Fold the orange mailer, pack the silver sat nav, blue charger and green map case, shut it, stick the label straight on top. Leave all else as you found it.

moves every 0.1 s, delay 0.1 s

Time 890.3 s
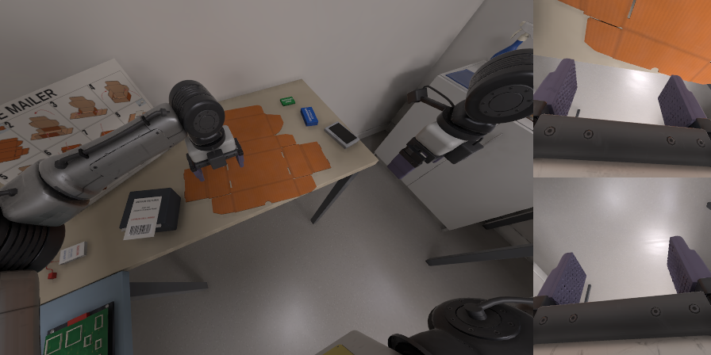C560 R585586310500600500591500542094e646525258 L472600315500600500591500541094e411564262 E476559

hold
E509500
E530501
E553503
E562503
E549502
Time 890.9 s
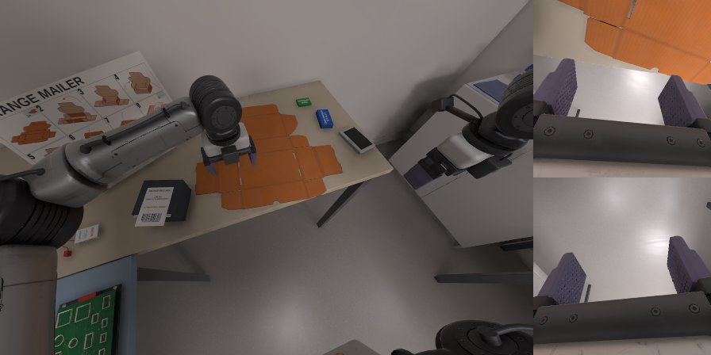C560 R596586295500600500597500526094e648525234 L486600319500600500597500526094e417564277 E485560

hold
hold
hold
hold
hold
hold
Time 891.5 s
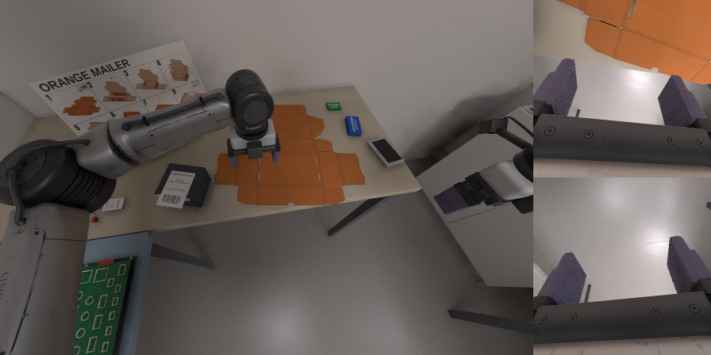C560 R602586286500600500599500516094e647525219 L495600321500600500599500516094e422564285 E491560

hold
R500497500 L500497500
R500491500e500492500 L500491500e500492500
R500484500e500483500 L500484500e500484500
R500478500e500478500 L500478500e500478500
R500474500e499477499 L500474500e500476500
R500475500e499478499 L500475500e500477500
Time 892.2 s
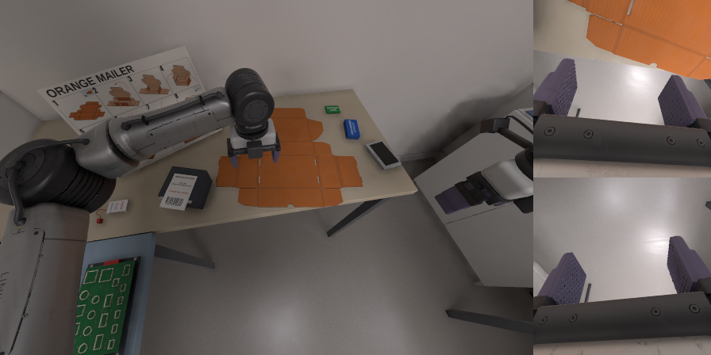C560 R601585286500600500599500516094e647524219 L495599321500600500599500516094e422562285 E491560

R500479500e500479500 L500479500e500479500
R500480500e500479501 L500481500e500479500
R500478500e500478500 L500478500e500478500
R500478500e500479500 L500478500e500478500
R500479500e500479500 L500479500e500479500
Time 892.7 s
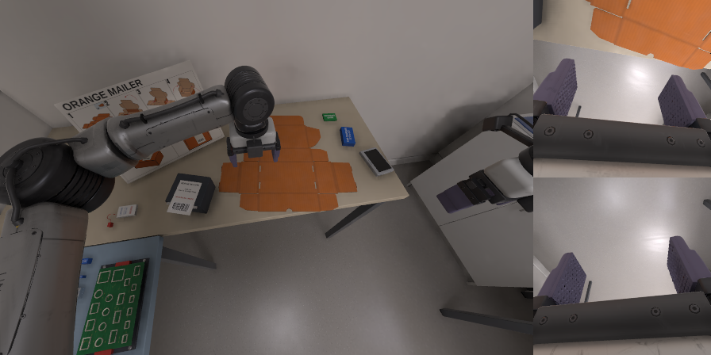C560 R601584286500600500599500516094e647524219 L495598321500600500599500516094e422562285 E491560

R500480500e500479500 L500480500e500480500
R500480500e500479500 L500479500e500480500
R500480500e500480500 L500479500e500479500
R500481500e500481500 L500481500e500480500
R500485500e501482501 L500485500e500483500
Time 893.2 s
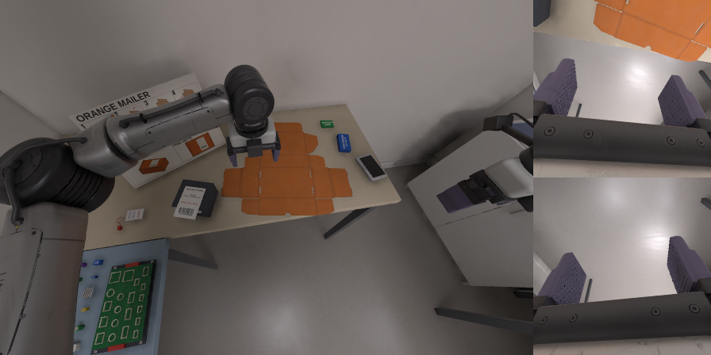C560 R601584286500600500599500516094e647524219 L495598321500600500599500516094e422562285 E491560

R500491500e501486502 L500491500e500488500
hold
L500501500
hold
hold
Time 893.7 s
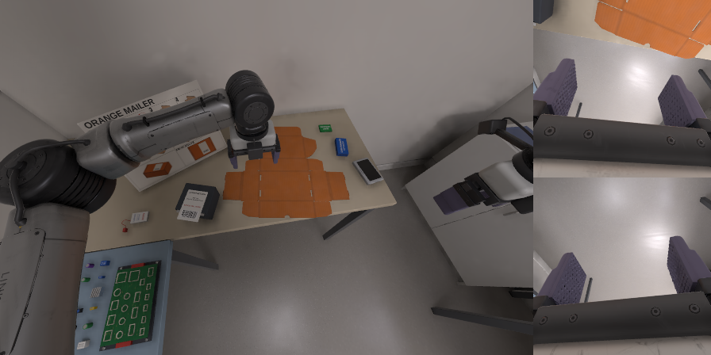C560 R601586286500600500599500516094e647525220 L495600321500600500599500516094e422564285 E491560

hold
B505500494
B518500479
B534500460
B545501448
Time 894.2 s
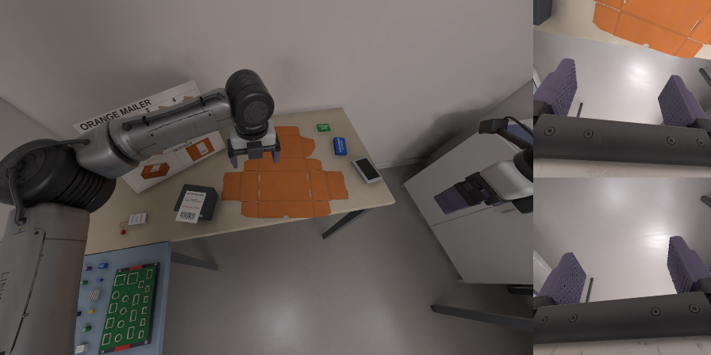C560 R601586285500600500599500516094e647525219 L495600320500600500599500516094e423564289 E491560

B545503448
B536504458
B520503477
hold
hold
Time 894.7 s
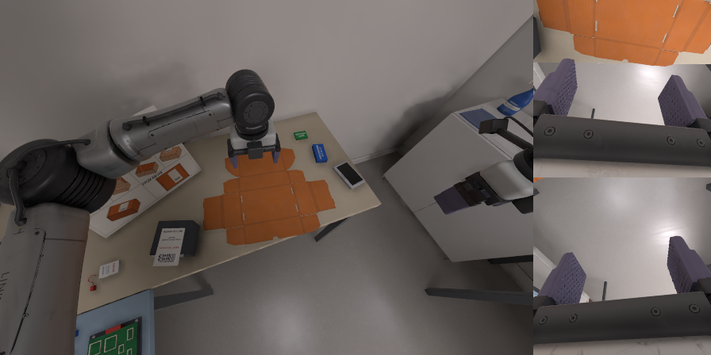C560 R601586286500600500599500516094e647525219 L495600321500600500599500516094e422564285 E491560

hold
hold
hold
hold
hold
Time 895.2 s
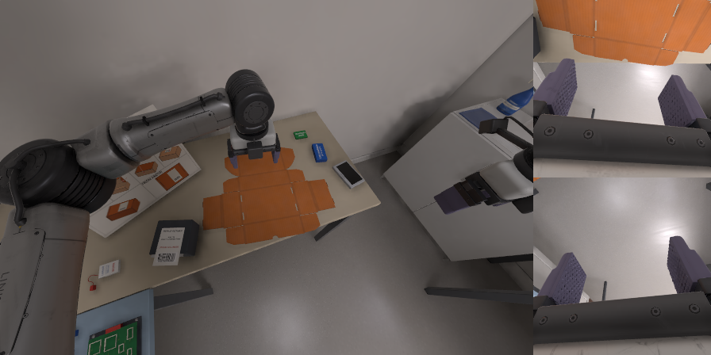C560 R601586286500600500599500516094e647525219 L495600321500600500599500516094e422564285 E491560

hold
R501501502500501501500
R503504504501502502500e505509500
R505507506501503503500e508515501
R506509507501504505500e510520501
R507512510501504506500e511525503
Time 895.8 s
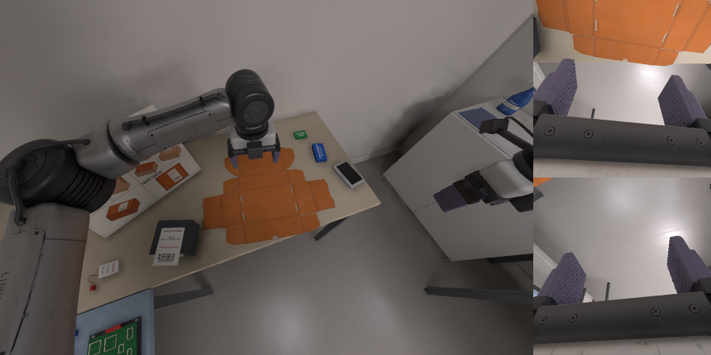C560 R603588287497600501599503513094e650531220 L495600321500600500599500516094e422564285 E491560

R508515513501505507500e512530505
R507519515500506507500e513535508
R505522517500506508500e512539512
R503527519500505508500e511543514
R499531522499505508500e508544519
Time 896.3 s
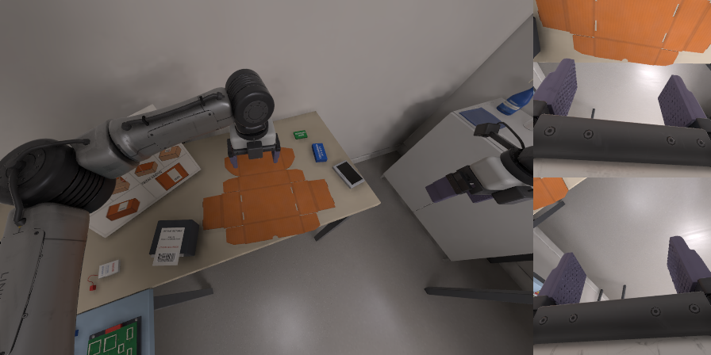C560 R606597295483598502598517504094e656550225 L495600321500600500599500516094e422564285 E491560

R494534524498505508500e505546523
R488536526498504508500e502549528
R482537528498502507500
R475538530497500506500e492546539
R469538530496499504500e486544542
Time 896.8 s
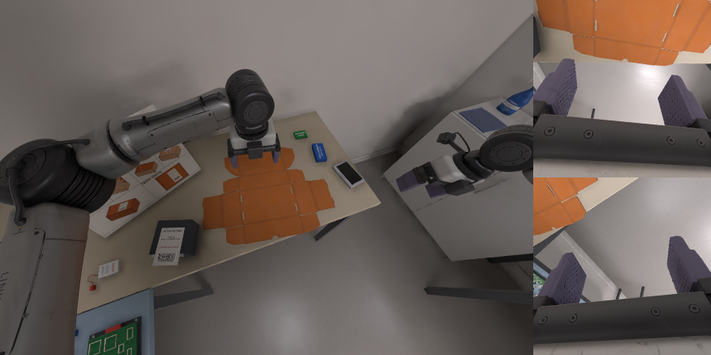C560 R601616308469595500595531497094e656574240 L495600321500600500599500516094e422564285 E491560

R462535530497498502500e480539546
R457534529497497501500e476532547
R453531529498496499500e471526549
R451526528499494497500e467520549
R450522526499494496500e464514548
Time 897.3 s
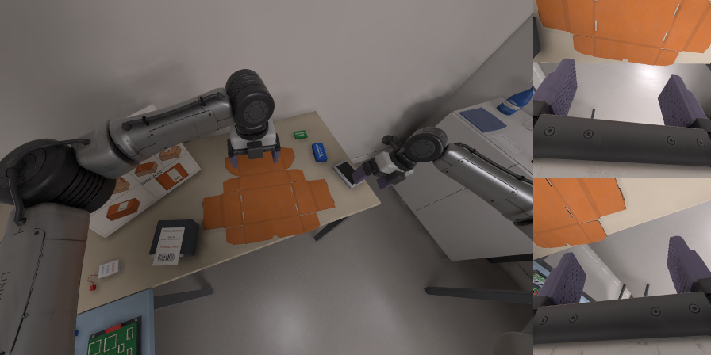C560 R579633324468594493595532500094e642591265 L495600321500600500599500516094e422564285 E491560

R450518523500493494500e462509546
R452514521501493493500e461503543
R454510519503493492500e461499539
R458507518504494491500e462494535
R462505516504494491500e464492530
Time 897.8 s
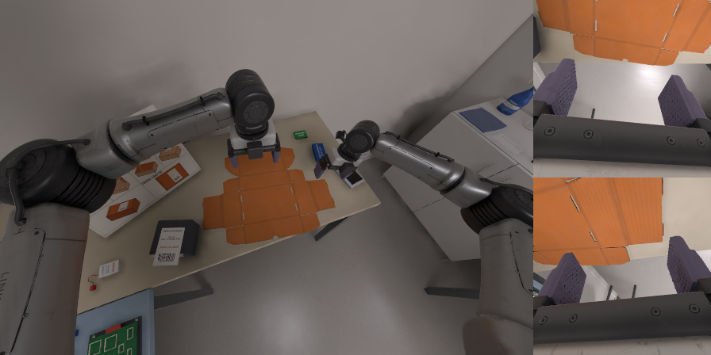C560 R554641335481598491597520512094e622592287 L495600321500600500599500516094e422564285 E491560

R467503514504494492500e466491526
R471501512504495492500e470490521
R475499510505496493500e472492518
R480498509504497494500e477492514
R485499507503497495500e484493509
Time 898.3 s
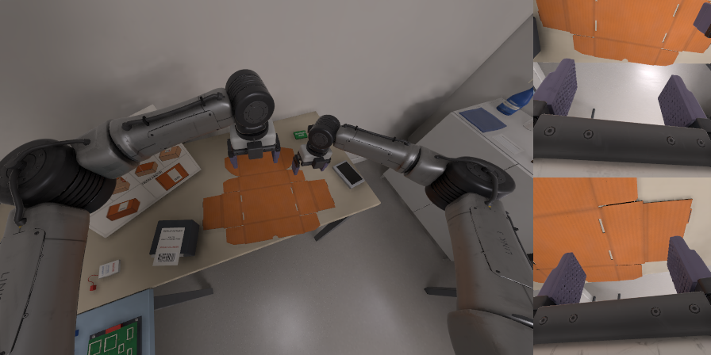C560 R538642342495600497597505522094e606587298 L495600321500600500599500516094e422564285 E491560

R490499505503498496500e487495507
R495499503e493496504
hold
R500500500
R500500499
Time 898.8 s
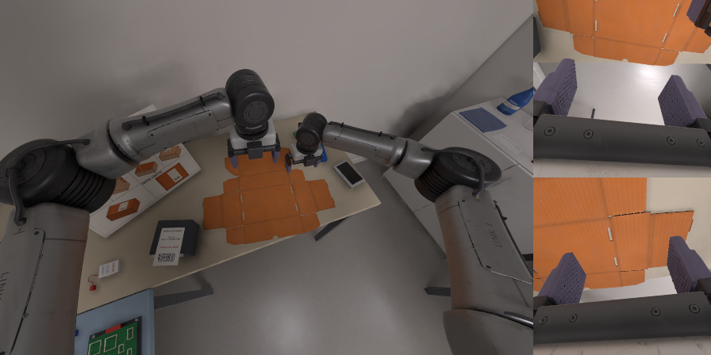C560 R534642344500600500597500524094e602585300 L495600321500600500599500516094e422564285 E491560

hold
R500500500500500500460 L500501500500500500460
R500502500500500500460 L497505501500500500460
R500504500500500500460 L493512501500499500460
R500507500 L486523502500499500460
R500510500 L480533504500499500460
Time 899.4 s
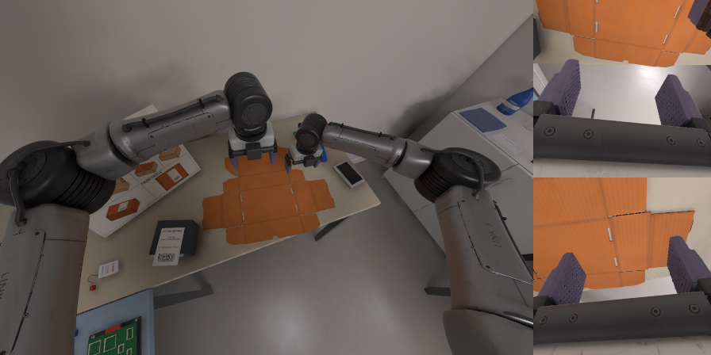C560 R534643343500600500597500524089e602586300 L493603321500600500599500517077e419567284 E491560

R500513499500499500460 L475539505500498500460
R500513499500499500460 L475541505500498500460
R500513500500500500460 L475542505500498500460
R500513500500501500460 L475542505500498500460e483519491
R500513500500500500460 L476542504500498500463
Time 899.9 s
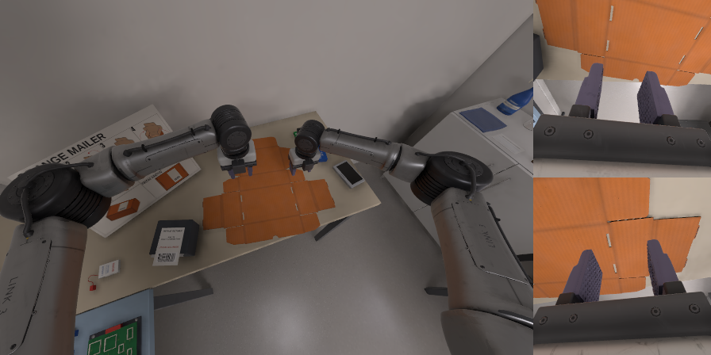C560 R534649343500600500597500525044e602590299 L480624324500600500598500520032e410579280 E491560

R499513500500500500461 L478543504
R500513500 L481545503500499500500
R500513500 L484545503500498500500
R500512500 L486545503500498500500
R500511500 L488542503501498500500e498517495
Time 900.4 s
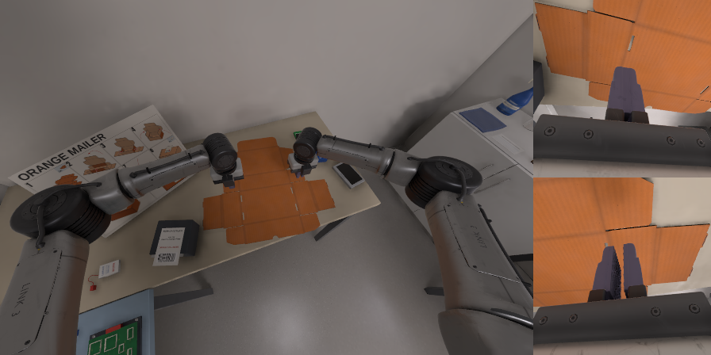C560 R534657343500600500597500525000e600593299 L470647325500600499597500523000e406591276 E491560

R500509500 L491533502e499513496
R500507500 L494522501500499500500
L497511500
hold
hold
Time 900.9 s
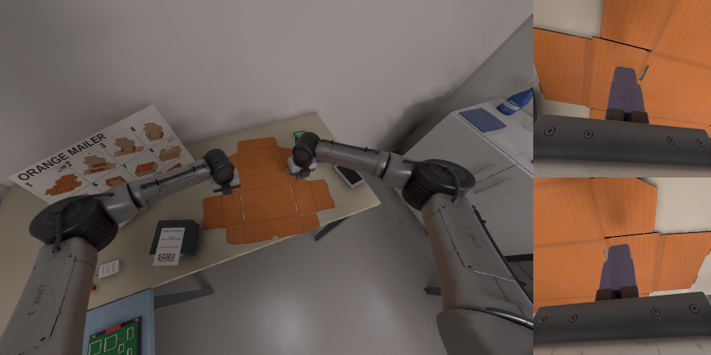C560 R534660343500600500597500525000e600595299 L466660326500600500597500525000e405595275 E491560

hold
R500511500 L500511500
R500522500 L500522500
R500529499 L500529499
R500527499 L500526500
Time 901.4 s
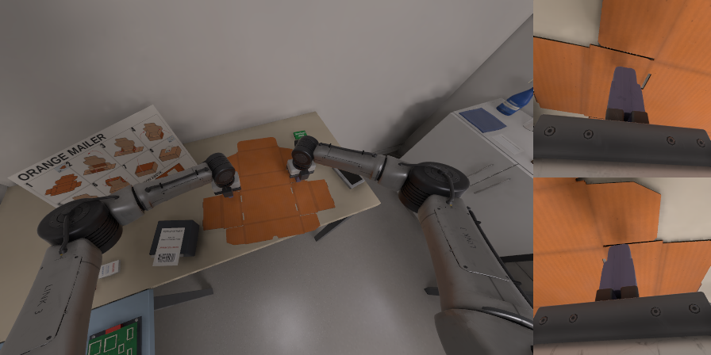C560 R534667343500600500597500525000e598598298 L466667326500600500597500525000e407599274 E491560

R500520500 L500519501
R500511500 L500510500
L500506500
hold
hold
R501506499500499500500 L501506496500499500500
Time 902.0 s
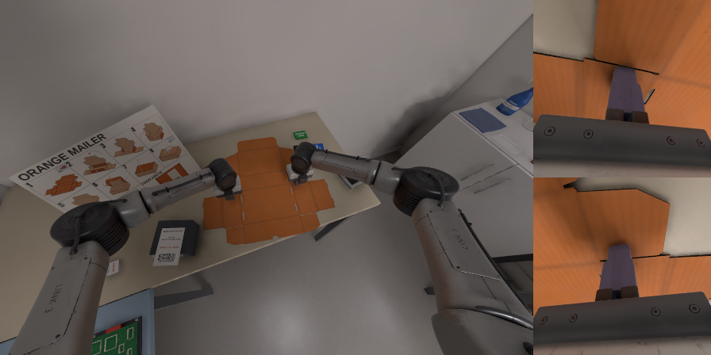C560 R534672343500600500597500525000e597601298 L466672326500600500597500525000e408602274 E491560

R502506498500498500500 L503506493500498500500
R504506495500496500500e503498500 L506506486500496500500
R506506492500494500500 L509506479500495500500e497502498
R507506490500494500500 L512507474499494500500
R507506489500494499500 L512507474499494500500
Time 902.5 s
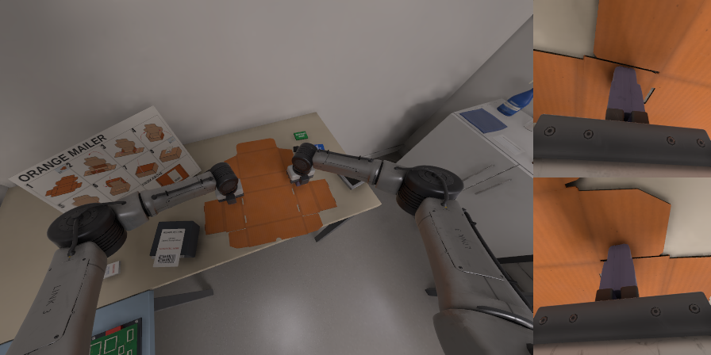C560 R535672342499600500595500532000e599600297 L469671321500600501595500532000e407602273 E491560

R506506490500496499500 L509507479499496500500
R505506492499497500500 L507507484499498500500
R504506493
L503506491
L502506493
